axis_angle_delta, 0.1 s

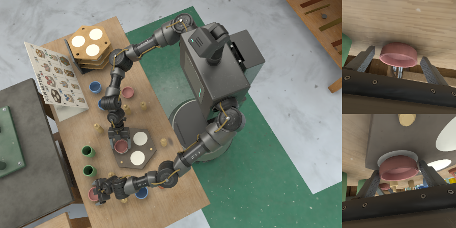R 594 82 44, 21 58 -78, -94 35 0, 85. L 808 277 20, 61 -6 -79, 9 100 0, 100. Base. Camera 420 487 1495, -11 -31 -94, -93 37 -2

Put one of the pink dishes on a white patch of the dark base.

right position: 0.0 0.0 0.0; rotation: -0.69 0.68 -0.23 0.2; gripper: 9.0
left position: 0.1 -0.1 -0.2; rotation: 0.23 -0.95 -0.19 0.1; gripper: 6.3
base: 0.0 0.0 0.0
